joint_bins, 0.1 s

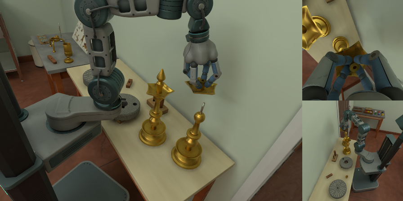R joints 44 19 -12 101 -10 74 36, 358 -406 361, 17 -24 -96, -1 -97 24, 16, tips 0 -14 155, 17 0 154, 0 21 156, -18 0 155. Torso joints 571. Base. Camera -230 -562 698, 68 41 -61, 58 -81 10

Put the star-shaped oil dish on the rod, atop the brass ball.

135 129 130 128 122 126 126 3 128 128 128 128 127 129 128 128 128 128 127 128 128 128 128 128
